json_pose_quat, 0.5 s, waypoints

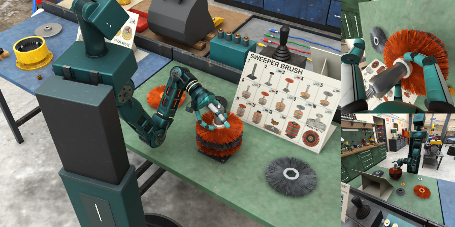R 280 -297 162, -21 -59 -78, 55 59 -59, 101, tips 0 -88 152, 21 12 152, -56 32 154. Base. Camera -794 -607 1217, 68 32 -66, 36 -93 -7
{"arm": {"position": [0.280, -0.297, 0.162], "rotation": [0.002, -0.310, -0.891, 0.332], "gripper": 0.101, "thumb": [0.000, -0.088, 0.152], "index": [0.021, 0.012, 0.152], "middle": [-0.056, 0.032, 0.154]}, "base": [0.000, 0.000, 0.000]}

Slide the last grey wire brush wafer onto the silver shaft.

{"arm": {"gripper": 0.110, "thumb": [0.000, -0.087, 0.152], "index": [0.020, 0.012, 0.152], "middle": [-0.069, 0.039, 0.154]}}
